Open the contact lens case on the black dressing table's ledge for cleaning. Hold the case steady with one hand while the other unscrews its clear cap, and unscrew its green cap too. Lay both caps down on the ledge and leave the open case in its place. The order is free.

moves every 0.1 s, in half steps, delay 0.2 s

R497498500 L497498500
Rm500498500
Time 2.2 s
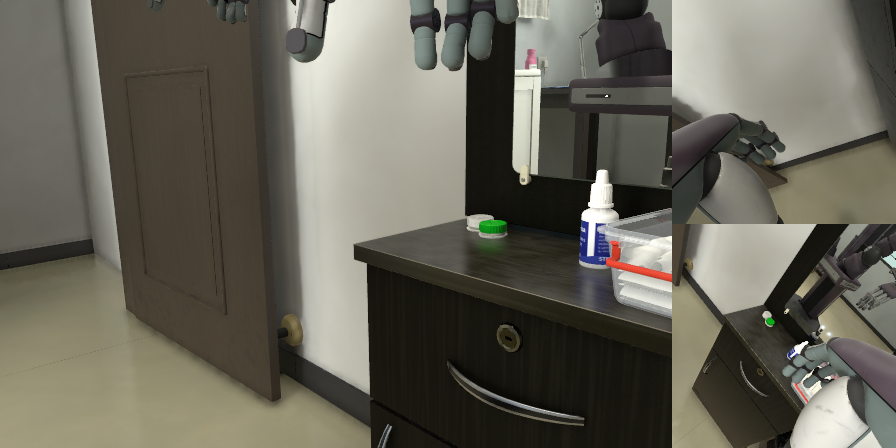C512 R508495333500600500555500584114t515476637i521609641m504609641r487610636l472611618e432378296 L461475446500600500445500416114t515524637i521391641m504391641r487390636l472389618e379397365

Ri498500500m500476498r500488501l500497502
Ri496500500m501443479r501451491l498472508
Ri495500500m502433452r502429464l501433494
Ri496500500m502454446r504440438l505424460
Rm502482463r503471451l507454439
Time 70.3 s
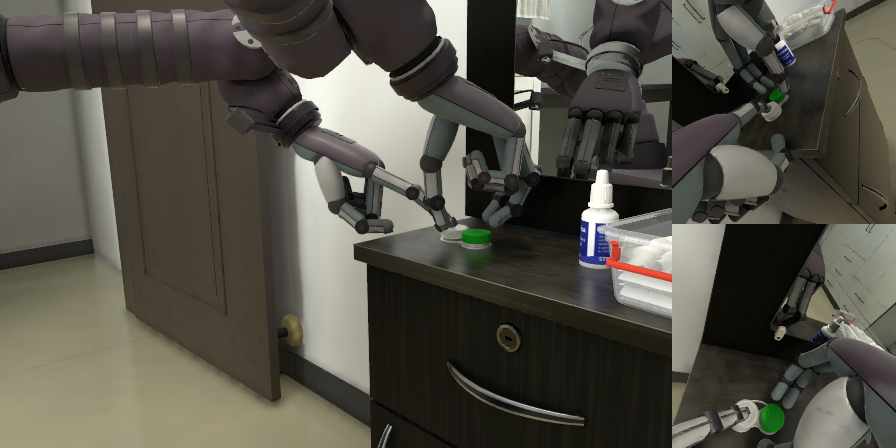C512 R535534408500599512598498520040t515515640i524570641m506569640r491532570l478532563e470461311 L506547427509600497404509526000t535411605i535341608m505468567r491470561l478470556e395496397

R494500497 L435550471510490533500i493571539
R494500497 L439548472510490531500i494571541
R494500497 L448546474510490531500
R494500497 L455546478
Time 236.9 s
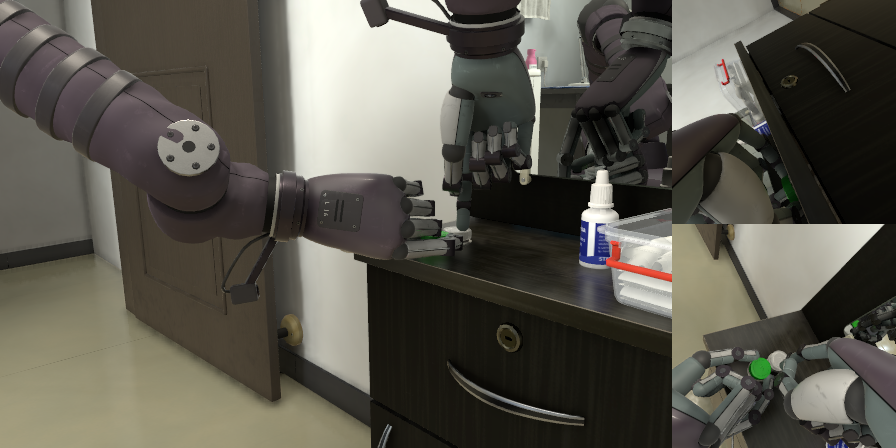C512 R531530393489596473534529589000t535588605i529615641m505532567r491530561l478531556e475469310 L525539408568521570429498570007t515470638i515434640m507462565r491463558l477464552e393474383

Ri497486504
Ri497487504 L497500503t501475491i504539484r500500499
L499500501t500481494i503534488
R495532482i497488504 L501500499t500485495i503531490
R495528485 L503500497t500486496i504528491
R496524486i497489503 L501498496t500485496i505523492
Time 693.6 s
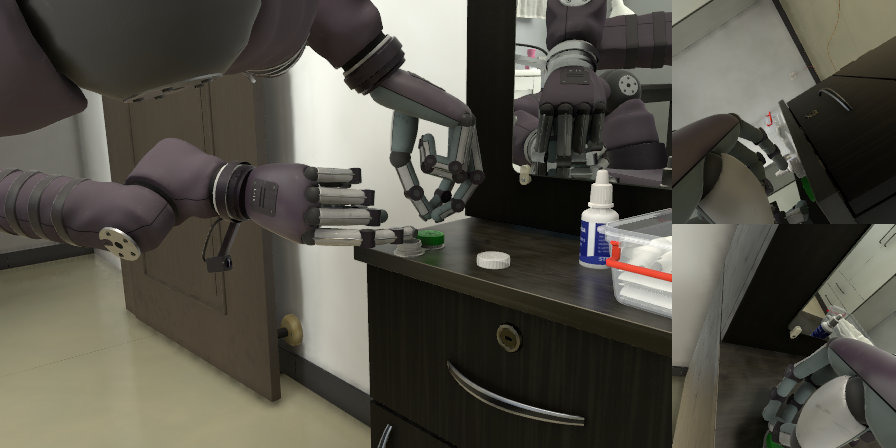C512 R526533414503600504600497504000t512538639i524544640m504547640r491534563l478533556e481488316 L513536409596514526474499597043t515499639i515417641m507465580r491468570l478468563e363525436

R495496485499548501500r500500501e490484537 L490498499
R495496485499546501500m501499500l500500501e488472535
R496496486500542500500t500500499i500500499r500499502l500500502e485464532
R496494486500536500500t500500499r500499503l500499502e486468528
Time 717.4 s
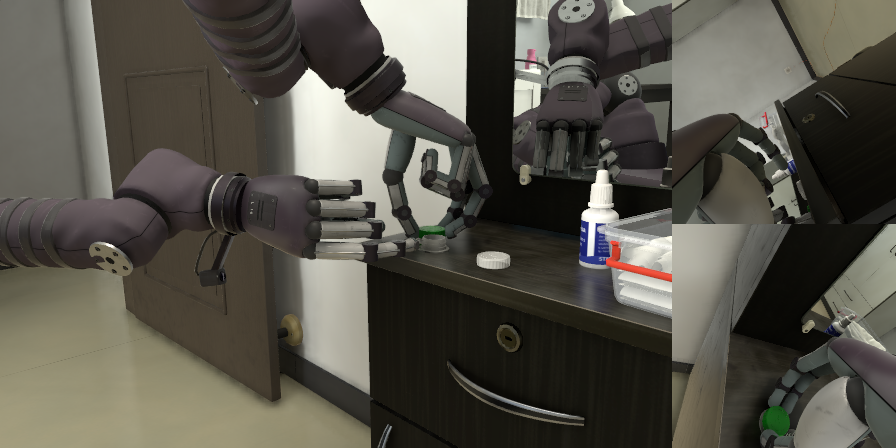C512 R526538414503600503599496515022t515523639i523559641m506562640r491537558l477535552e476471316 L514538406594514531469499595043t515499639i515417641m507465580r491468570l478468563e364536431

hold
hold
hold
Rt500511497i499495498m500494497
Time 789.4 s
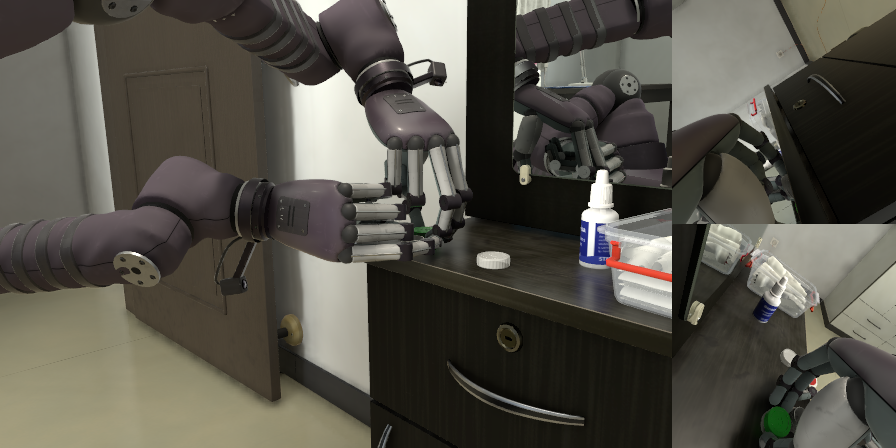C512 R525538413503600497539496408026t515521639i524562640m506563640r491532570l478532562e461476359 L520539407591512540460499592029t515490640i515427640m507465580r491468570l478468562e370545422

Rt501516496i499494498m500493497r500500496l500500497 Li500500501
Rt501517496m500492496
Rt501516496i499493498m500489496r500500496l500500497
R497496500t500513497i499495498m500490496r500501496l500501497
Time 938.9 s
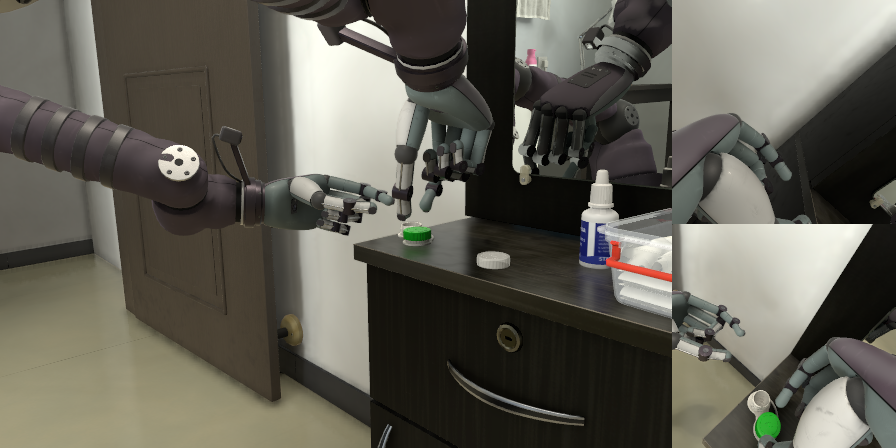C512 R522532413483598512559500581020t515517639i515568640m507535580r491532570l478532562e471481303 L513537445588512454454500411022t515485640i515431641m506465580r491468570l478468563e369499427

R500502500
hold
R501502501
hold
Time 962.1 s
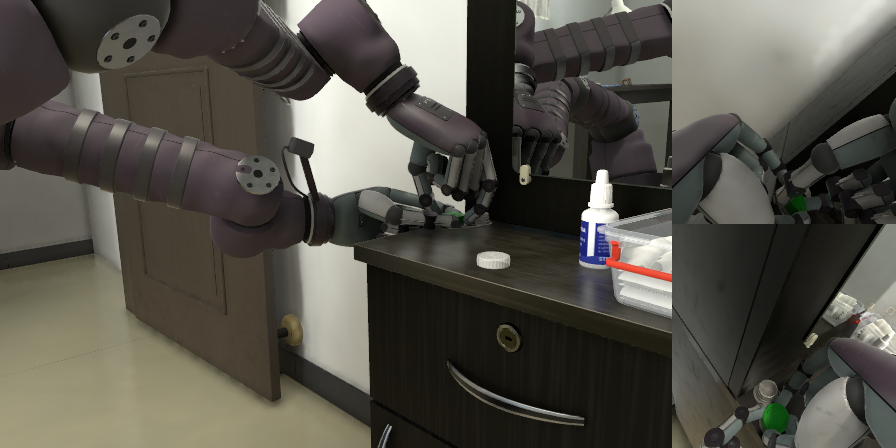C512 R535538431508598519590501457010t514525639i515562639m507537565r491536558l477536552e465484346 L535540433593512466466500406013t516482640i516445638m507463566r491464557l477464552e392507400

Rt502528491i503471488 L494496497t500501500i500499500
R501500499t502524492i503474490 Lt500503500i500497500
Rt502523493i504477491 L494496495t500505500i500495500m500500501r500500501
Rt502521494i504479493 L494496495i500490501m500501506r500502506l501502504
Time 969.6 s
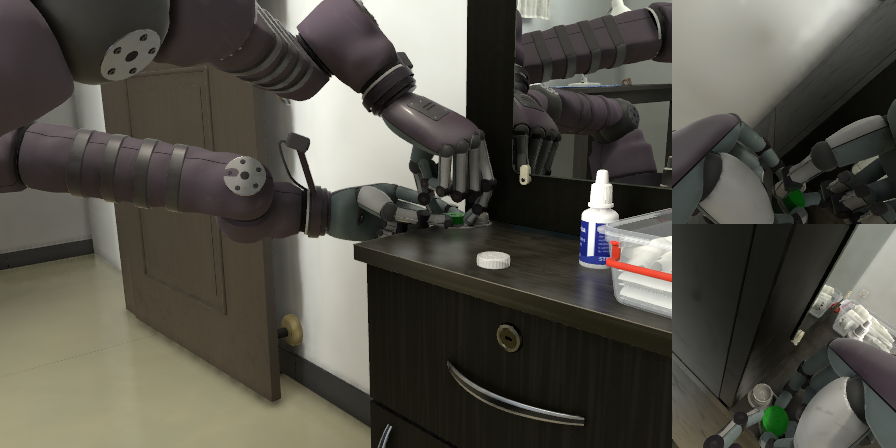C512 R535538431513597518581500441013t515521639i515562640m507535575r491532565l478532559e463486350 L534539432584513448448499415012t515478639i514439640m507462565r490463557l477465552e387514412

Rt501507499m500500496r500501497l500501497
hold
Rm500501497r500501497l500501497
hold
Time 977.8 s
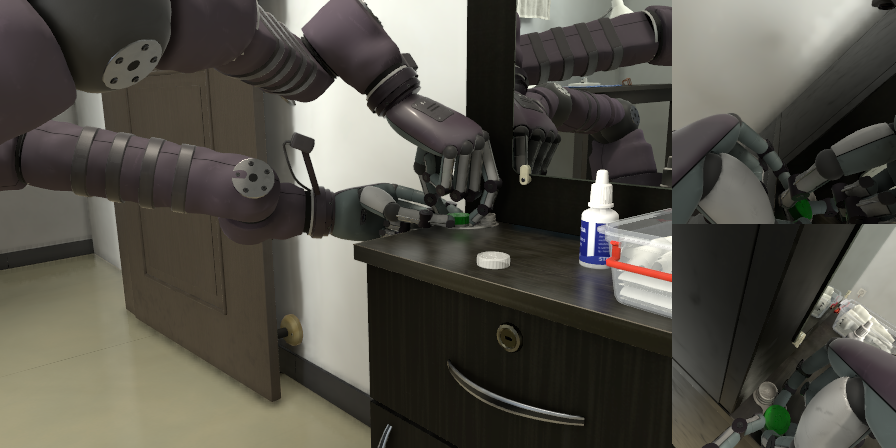C512 R537538431514597518580500440011t514523639i516561640m507538565r491536557l477536551e463487352 L535540434587513452452500412015t516486640i516446638m507465572r491467563l477467557e389514409

Rt498520495 Lt501471494
Lm500500496r500499497l500499497
Ri503479492 Lt500472493m500500496r500499497l500499497
R496500502t498519495 L501496501r500499497
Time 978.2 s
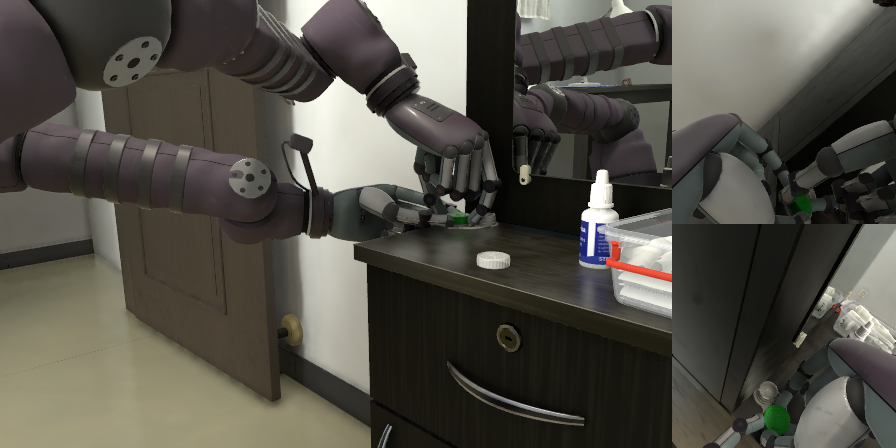C512 R536538431514597518581500441011t515523639i515562640m507538565r491536557l477536551e463487352 L535540434586513451451499413012t516482640i517447638m507465572r491466563l478467556e389514410

Lm500499497r500499497l499499498
hold
hold
L500496500501500499500t500486498i500508497
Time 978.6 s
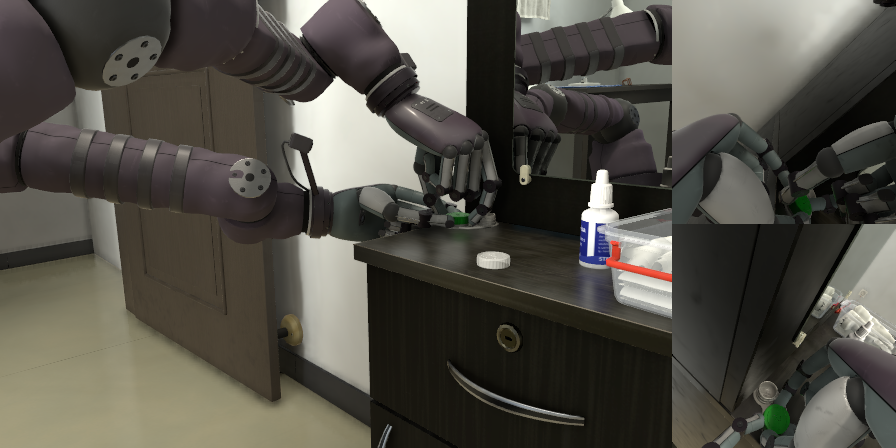C512 R536538431514597518581500441011t515524639i516562640m507538565r491536557l477536551e463487352 L535540434586513451451499413012t515482640i517447638m507464567r491465559l477465553e389514410

R496498502 L500496497t500501500i500501500m500501501r500500501l501500501
L498496496t500502500i500498500
L497496494499502499500t500503499i501496500
L495496493t500502499i500491501m500500503r500502503l500501502
L495496493500502500500t500500499i499489501m500500507r500502506l500502505
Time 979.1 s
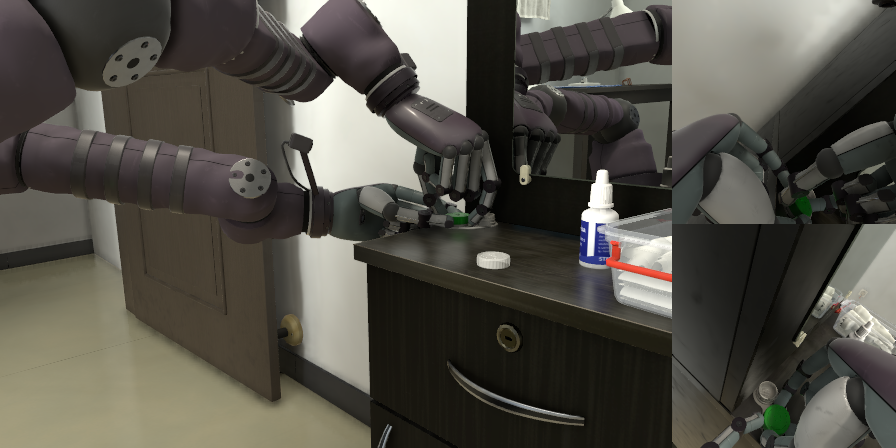C512 R536538431514597518581500441011t514523639i516562640m507538565r491536557l477536551e463487352 L535540434586513451451500413016t515486641i517445639m507465568r491464559l478465553e388514410

Rt502519495 L497496494501502499500t500498500i499492502m500500508r500503508l500503507
L500496494501504499500t500497500i499496501m500500508r500501507
L503498494500506500500t500497500m500500505l500501504
Rt504519495 L503498494500506500500m500500503r500500502
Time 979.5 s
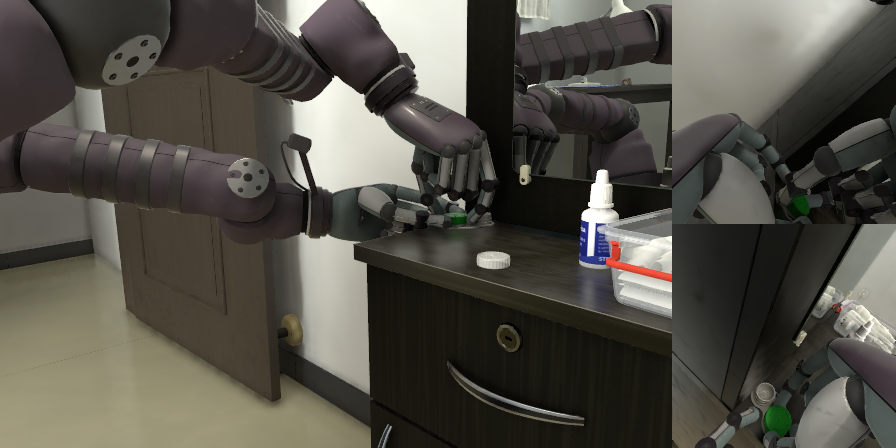C512 R536538431513597518581500441011t512524639i516562640m507538565r491536557l477536551e463487351 L534539433586513450450500414022t515486640i516435640m507465574r491467565l478467558e388514411

L501496496500506500500m500500502
L500496497r500501501l500500501
hold
hold
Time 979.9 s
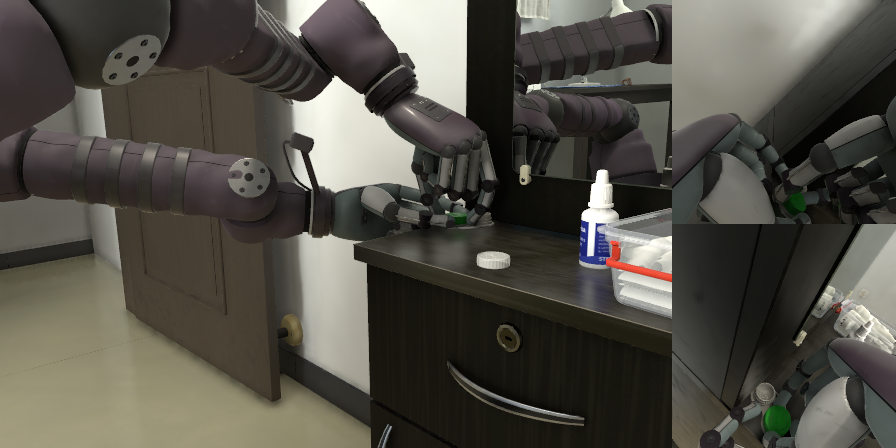C512 R536538431513597518581500441012t513523639i516561640m507538565r491536557l477536551e463487351 L535539432584513447447500415019t515484640i515434640m507465579r491468569l478468562e388517411

hold
Rt504520495
hold
hold
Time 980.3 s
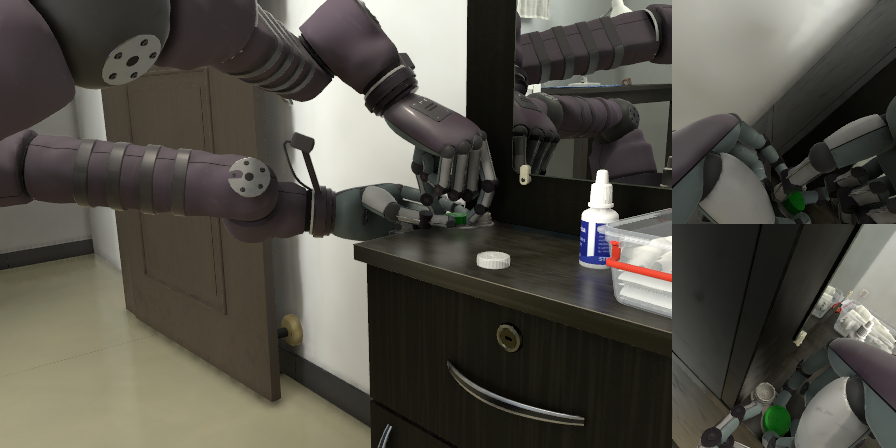C512 R536538431513597518581500441012t513523639i516561640m507538565r491536557l477536551e463487351 L535539432583513446446500416019t515484640i515434640m507465580r491468570l478468563e388519412

hold
hold
hold
hold
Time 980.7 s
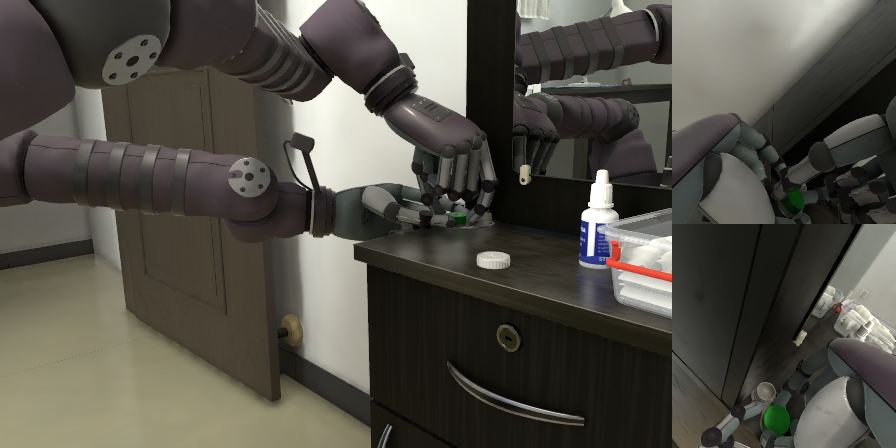C512 R536538431513597518581500441012t515523639i516561640m507538565r491536557l477536551e463487351 L535539432584513446446500416019t515484640i515434640m507465580r491468570l478468563e388519412

hold
hold
Rt504520495
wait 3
R499498499500504500500t501520495i501481493 Lt500499500
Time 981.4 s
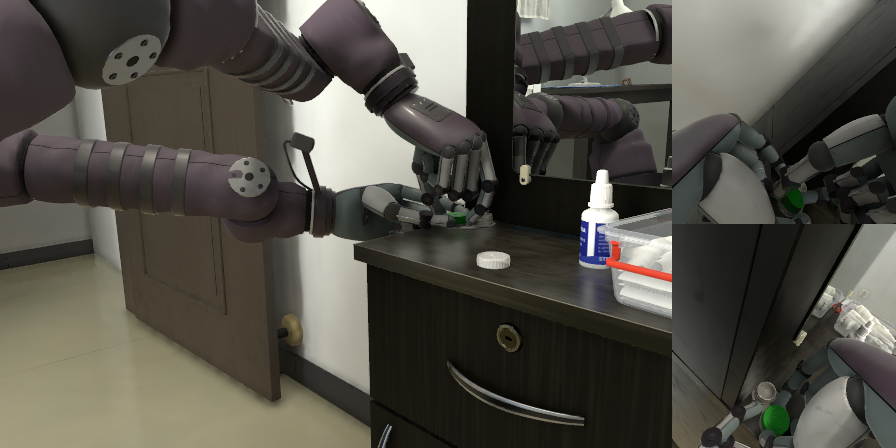C512 R536538431513597518581500441012t517523640i516561640m507538565r491536557l477536551e463487351 L535539432584513446446500416019t515484640i515434640m507465580r491468570l478468563e388518412

R500498500500508500500 Lt500493499i500506499m500500499r500499499l500500499
R499498501500512500500 L497498500t500499500i499500500m499500500r500499500l501500500
R499500501500514500500t500514497i501487496 L496498502t500492499i500508498m500500498r500500499l500500499
R497498500500512500500t499509498i500492498 Lt500502500i500498500m500500501r500500501l500500501
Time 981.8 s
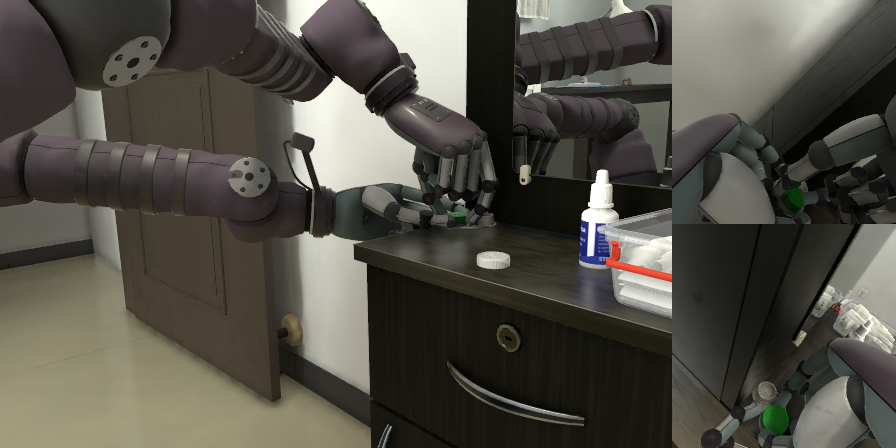C512 R536538431514597518580500440012t518523640i516561640m507538565r491536557l477536551e463487352 L535539432584513446446500416017t515482640i515435640m507465580r491468570l478468562e388518412

R499498499500510500500 L496496502
Rt500511498i501489497 Lt499503500i500497501m500500501
R499500499500504500500t500509498i502491497 L497496500500502497500
Li500500501
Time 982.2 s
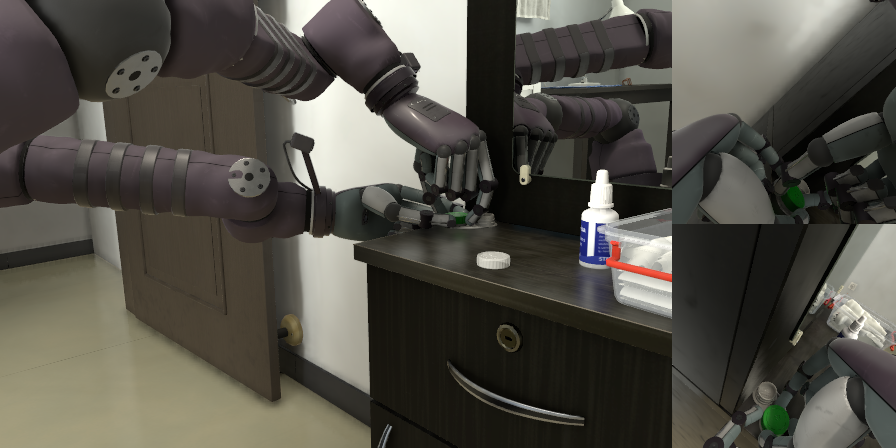C512 R536538432515597517576500435013t517522640i514562640m507538565r491536557l477536551e462489355 L535540432584513446446500416016t515481639i515435640m507465580r491468570l478468563e388519412

Ri501491497 Lt500499500i500501500
Rt500510498i501490497 L496498499500500500500
Rt500513497i501488496
Rt500515497i501486496
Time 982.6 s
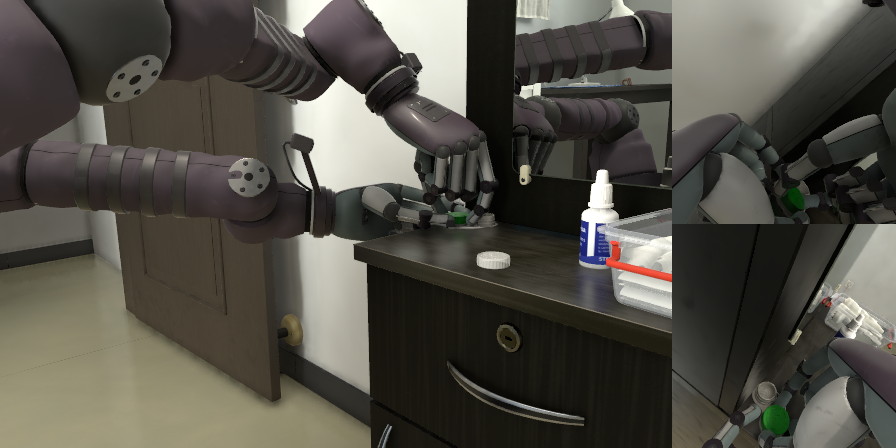C512 R536538431515597517575500433013t517522640i515561640m507538565r491536557l477536551e461489356 L535539433583512446445500416017t515482639i515434641m507465580r491468570l478468563e388520413

Rt500517496i501484494
Rt500519495i502482493
Rt501520495i503481493
Rt501519495i503482493
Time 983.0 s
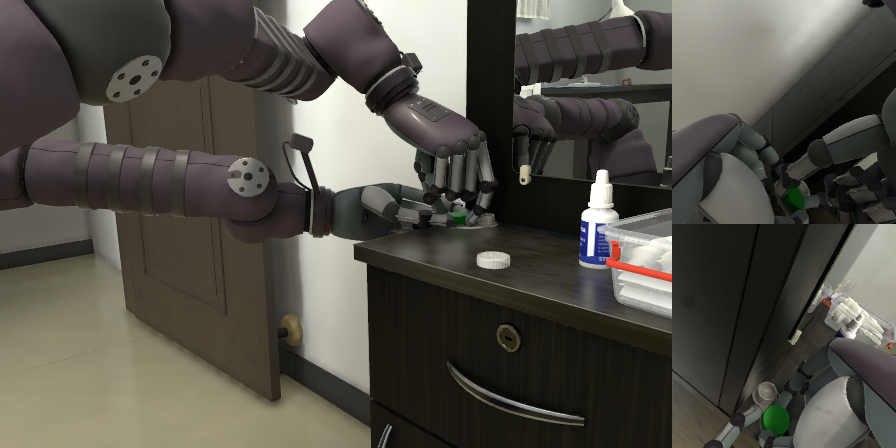C512 R536538431515597517575500433012t516522640i515561640m507538565r491536557l477536551e461489356 L535539433583512446446500416016t515481639i515435641m507465580r491468570l478468563e388520413

Rt500518495i502483494 L499498499t500496500i500506500
Rt500518496
Rt500517496i502484494 Lt500501500
Lt500496499i500504498r500500499l500500499
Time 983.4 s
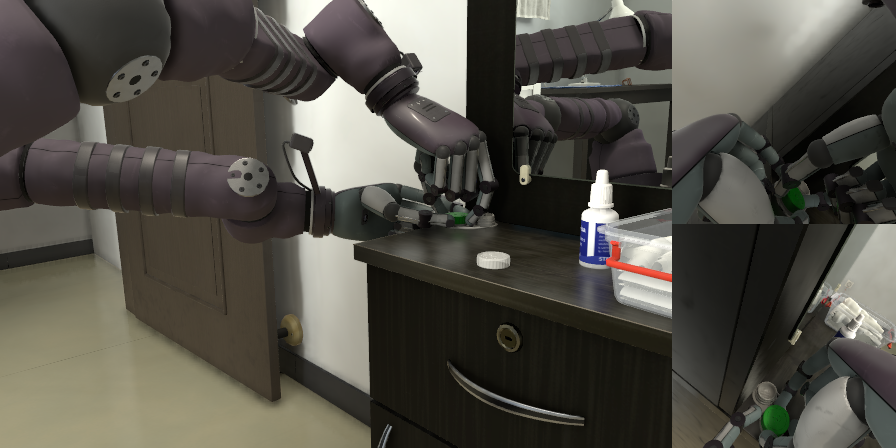C512 R536538431515597517575500433012t516522639i515561640m507538565r491536557l477536551e461489356 L535539433583512446446500416015t515481639i515436641m507465580r491468570l478468563e388520413

Lt501489498i501510496m500500496r500500496l500500497
Lt502482496i502515493
L496498499t501483496i502515494m500500496r500500496l500500497
Lt501482496i502516494m500500496r500499496l500499497
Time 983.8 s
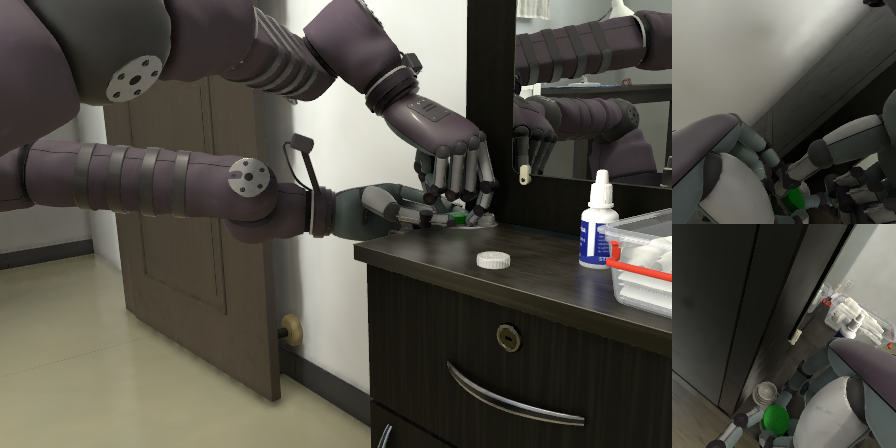C512 R536538431515597517575500433012t516522639i515561640m507538565r491536557l477536551e461489356 L535539433583512446446500416013t515480639i515439640m507465579r491467569l478468562e388520412

Rt500509498i501492497 Lm500500496l500499497
Rt500501500i500500501 Lm500500496r500499497l500499497
Rt500498500i500502500 Lm500500496r500499497l500499497
Rt500498500
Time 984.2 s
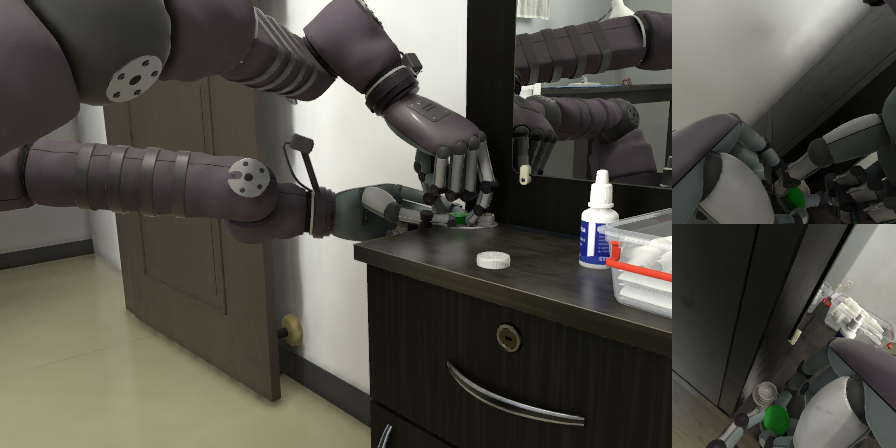C512 R536538431515597517575500433012t516522639i515561640m507538565r491536557l477536551e461489356 L535540432583512446446500416011t515478639i515439640m507465573r491467564l478467558e388520412

Lm500499496r500499497l500499497
hold
Lr500499497
R497496500i500501500 Lm500498498r500498498l499499499
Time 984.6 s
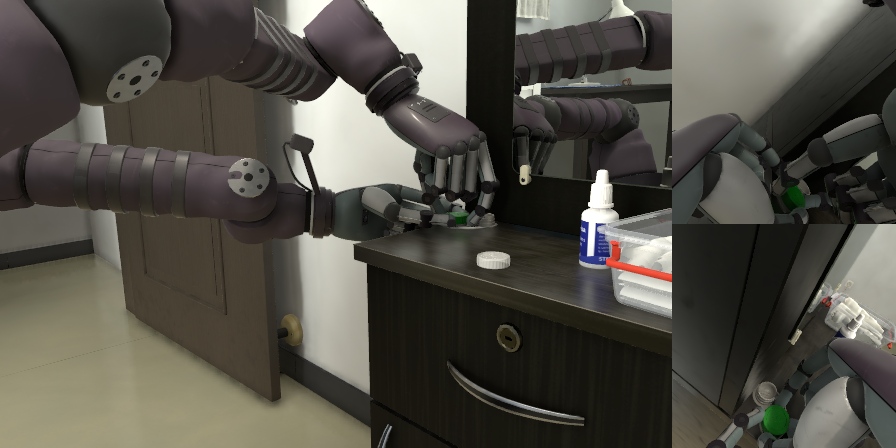C512 R536539431515597517575500433016t516520640i515563640m507538565r491536557l477536551e461489356 L535540433583512446446500416011t515478639i515439640m507465569r491466560l478466554e388520412

R497494500
R497492500t500501500
Ri500499500
R497494497501500499500
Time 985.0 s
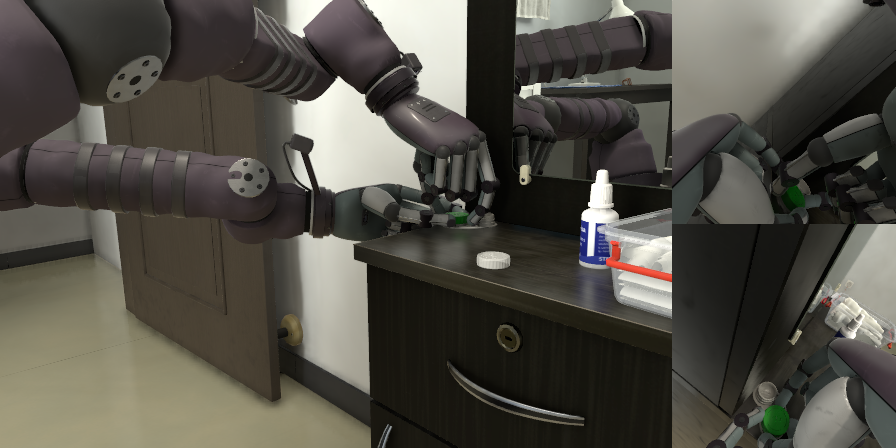C512 R536538432515597517575500433017t516519640i515564640m507538565r491536557l477536551e461489356 L535540433583512446446500416013t515478639i515439640m507462565r491463557l477465552e388520412

R496496496503498497500
R495498493
R495498493503498497500
R494498495503498497500
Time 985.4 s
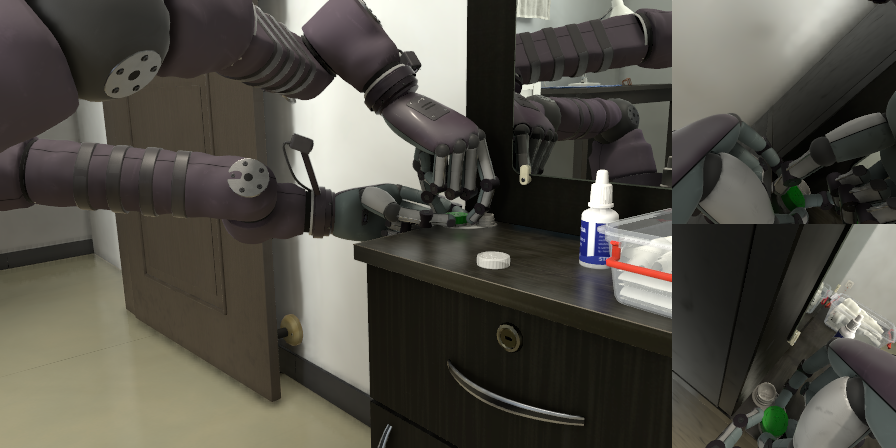C512 R536538431516597518575500434016t517520640i515563640m507538565r491536557l477536551e462488354 L535540433583512446446500416013t515478639i515439640m507462565r491463557l477465552e388520413

R496498496503498497500
hold
hold
hold
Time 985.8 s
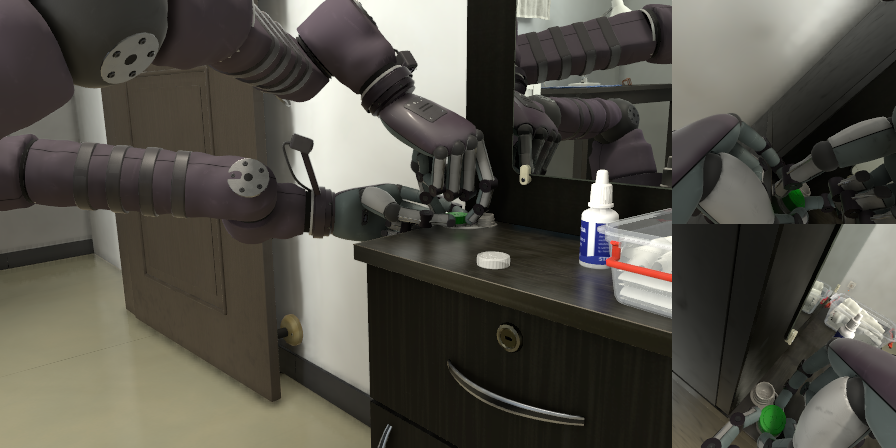C512 R536538431517597519576500434016t517520640i515563640m507538565r491536557l477536551e462486352 L535540432583512446446500416013t515478639i515439640m507462565r491463557l477465552e388520413

hold
Rt499501499
L497498500
L499498501
Rt498500500i499497500m500497515r500496513l501496511
Rt499499501
Ri500500501
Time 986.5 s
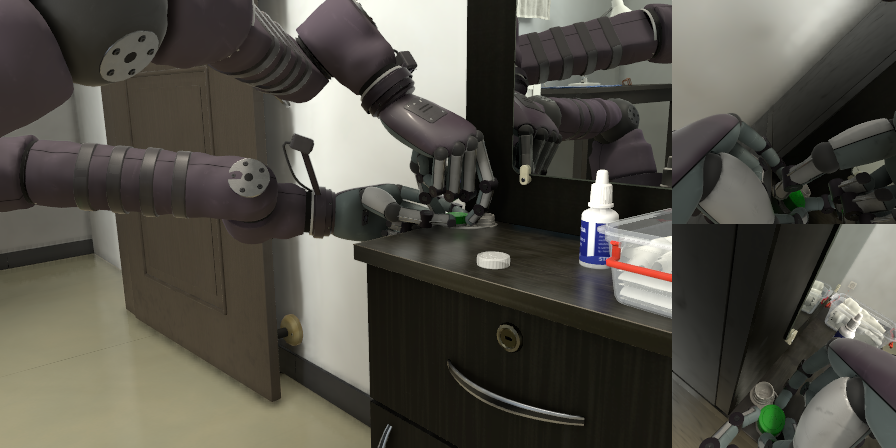C512 R536538431517597520576500435015t516519639i515562640m507536568r491535560l477534553e462486352 L535540433583512446446500416013t516478639i516440640m507462565r491463557l477465552e388520412

Rt501507499i501497499m500501502r500500502l500500502
Rt500513498i501490497m500500497r500501497l500501497
Rt501518496i502485494m500500496r500500496
Rt501510498i501490496m500500496r500500496l500500497
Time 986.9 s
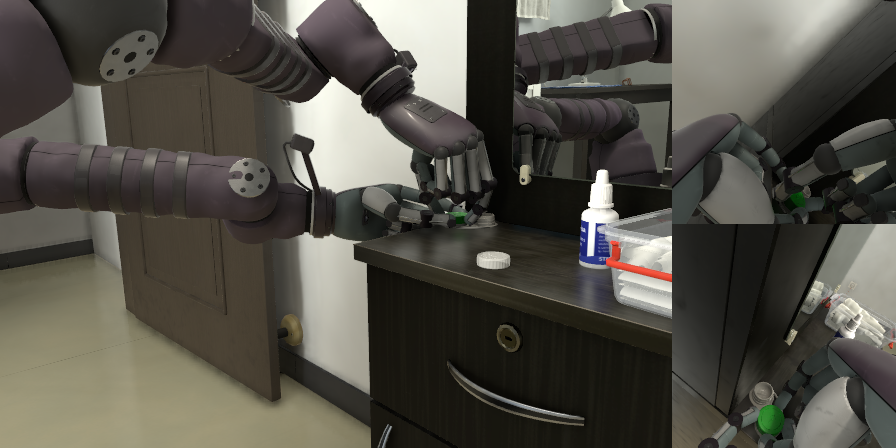C512 R536538431517597519576500435013t515520639i516561640m507535579r491532570l478532562e462486352 L535540433583512446445500416013t516478639i516439640m507462565r491463557l477465552e388521412

Rt501505499i500495498m500500496r500501496l500501497
Rm500500496r500501496
Rm500500496r500501497l500501497
Rm500500496r500501497l500501497
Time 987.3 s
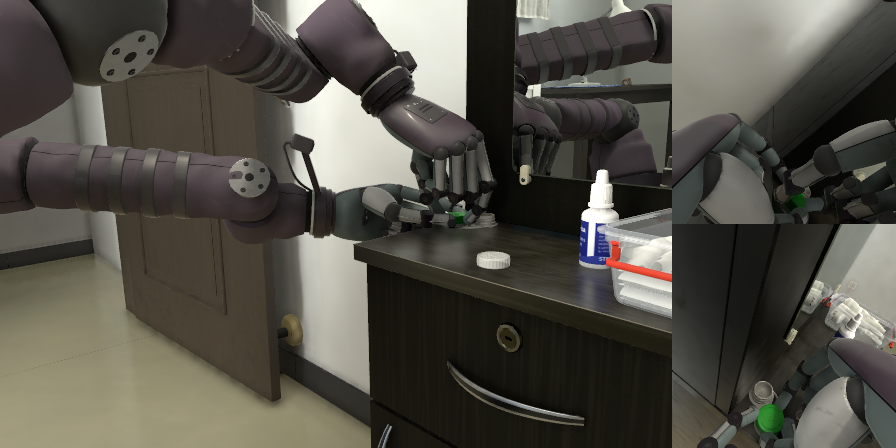C512 R536538431517597519576500435012t515521639i515560640m507535574r491533564l478533557e462486352 L535540433583512446446500416012t516478639i516439640m507462565r491463557l477465552e388521412

hold
Rm500501497r500501497l500501497
hold
Rm500501498r500501498l499501498
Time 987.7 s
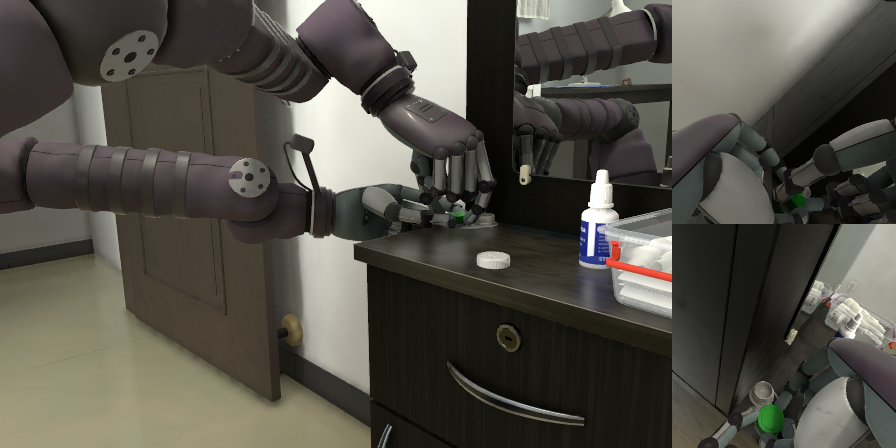C512 R536538431517597520576500435012t515521639i515560640m507535569r491534560l478534554e462486352 L535540433583512446445500416012t516478639i516439640m507462565r491463557l477465552e388521412

Rm500502498r500502499
hold
Rt501510498i501492497l500500501 Lt501474493i502523491m500501501
Rt501513497i501489496 Lt502469490i503529487
R500500500t501515497i501487496 L499498499t502468489i504530486
Rl500500499 Li505531486m500499500
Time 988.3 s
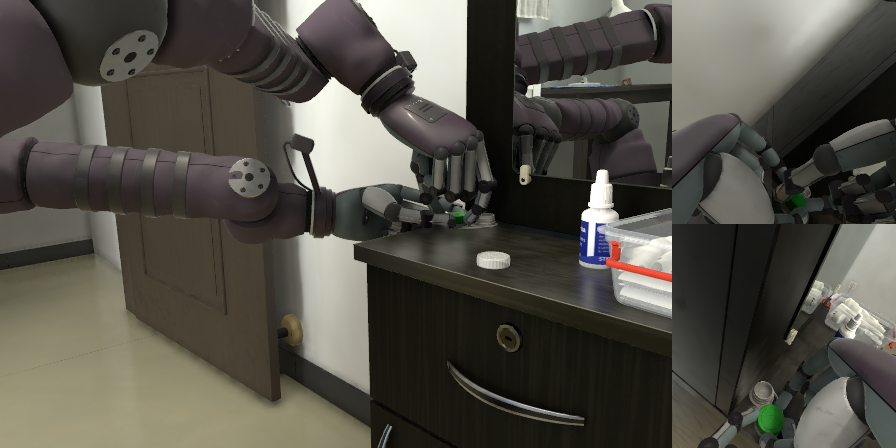C512 R536538431517597519576500435013t515521639i515560639m507538566r491537558l477535552e462486352 L535540433583512446445500416012t515478639i515439640m507463566r491463557l477465552e388521412

Ll500499499
Rt502516497i503487496
R497500500t502519496i503483494
Rt502522494i503480492
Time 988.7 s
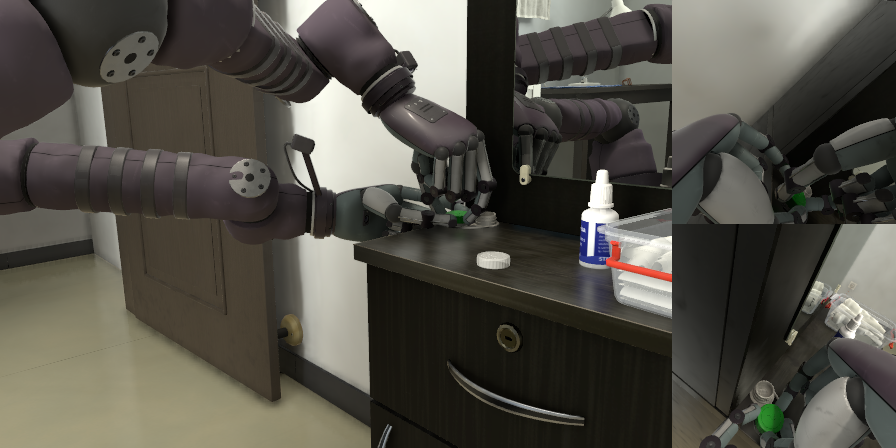C512 R536538431517597519576500435012t515522639i514559639m507538566r491537558l477535552e462486352 L535540433583512446445500416011t516476639i520439641m507462566r491463557l477464552e388521412

Rt502525493i503477490r500500499
Rt502528492i503474489
Rt502530490i504472487
Lt503469490
Rt503532490i506471487
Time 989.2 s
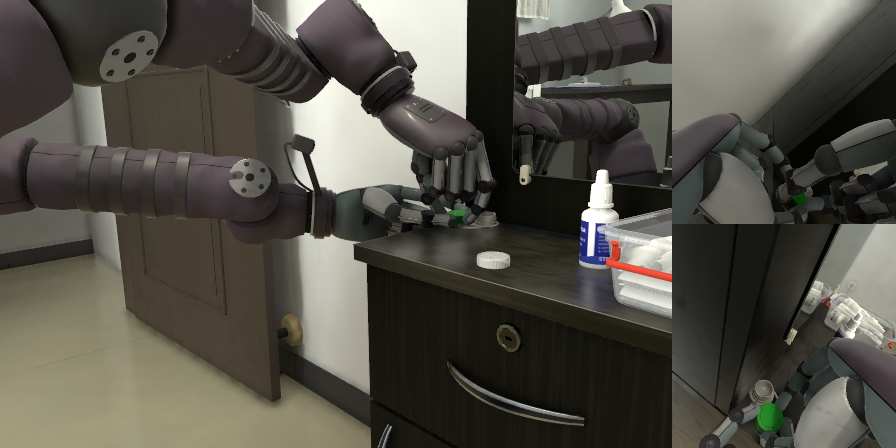C512 R536538431517597519576500434011t515523639i515559639m507538566r491537557l477535552e462486352 L535540433583512446446499416011t516476639i521439641m507462566r491463557l477464552e388521412

R499498499t503531490
hold
hold
hold
Rt502527492i505475489 Lt504471491i498530486
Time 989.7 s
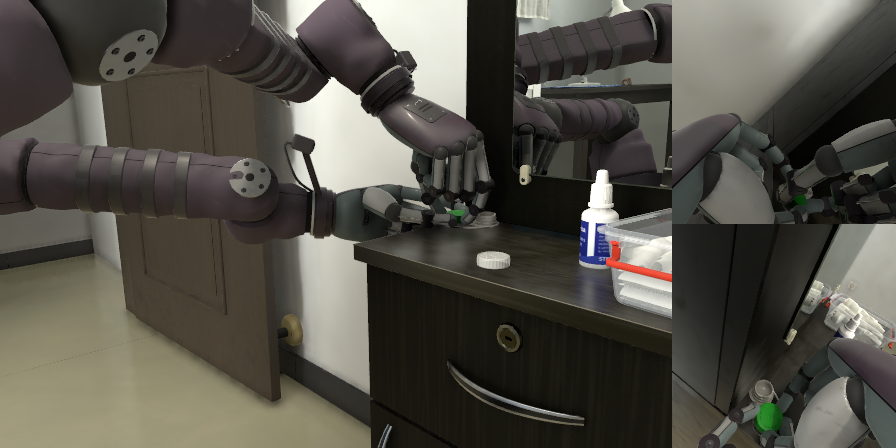C512 R536538430517597519576500435010t515523639i514558639m507538566r491537557l477535552e462486352 L535540433583512446445499416011t516476639i521439641m507462566r491463557l477464552e388521412

R499498501t500512497i502489496 Lt504475493i498526489m500500499
Rt500499500i500501500 Lt503478494i497523490
Rt500497500i499502500 Lt503480494i497521491
R499500501t500496500i499503500 Lt503481495i498520492
Ri500503500 Lt503482496i501518494
Lt503483496i502517494
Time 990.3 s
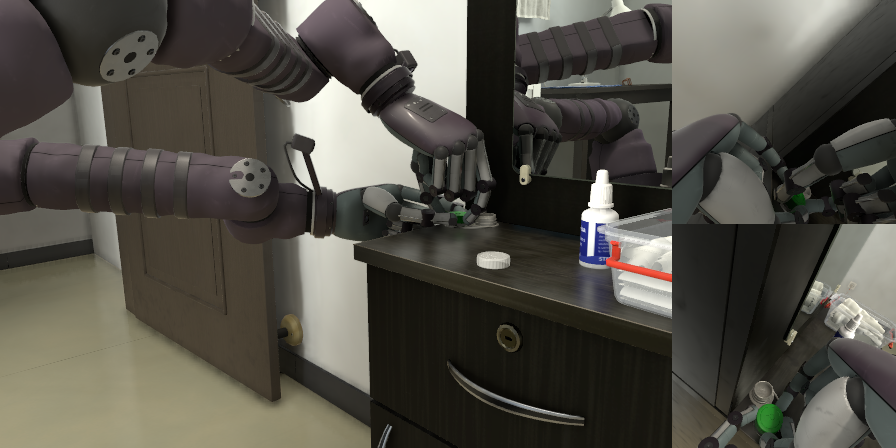C512 R536538431517597519576500435015t515520639i513561640m507538566r491537557l477535552e462486352 L536540433583512446445500416012t517477639i515439641m507462565r491463557l477464552e388521412

hold
Li502516494
R499498499
Ri500502500 Lt502484496
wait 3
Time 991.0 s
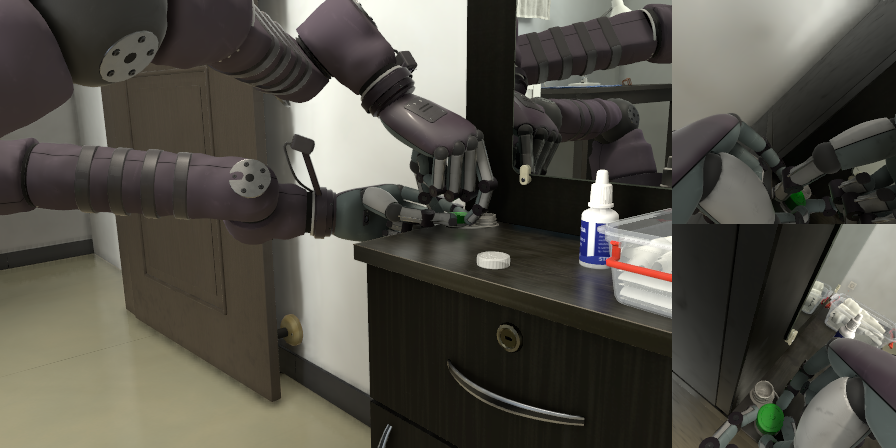C512 R536538431517597519576500435017t515518639i514563639m507538566r491537557l477535552e462486352 L535540433583512446446500416012t517478639i515439641m507462565r491463557l477464552e388521412

R500496500500502500500
R499496501500506500500i499501501
R500496503500508500500
R499498504500510500500
R499498504500510500500 Lt501484497
